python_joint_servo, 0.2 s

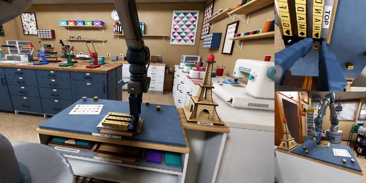R joints 5 38 109 0 31 83, 555 -43 63, 2 0 -100, 100 4 2, 22. Torso joints 206. Base. Camera 11 -259 340, 89 35 -30, 38 -92 3
arm.servo_j([0.083, 0.665, 1.903, 0.005, 0.549, 1.444])
arm.gripper.move(0.022)
torso.move(0.206)
base.move(0.000, 0.000, 0.000)

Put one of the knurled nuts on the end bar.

arm.servo_j([0.089, 0.663, 1.906, -0.012, 0.552, 1.968])
arm.gripper.move(0.000)
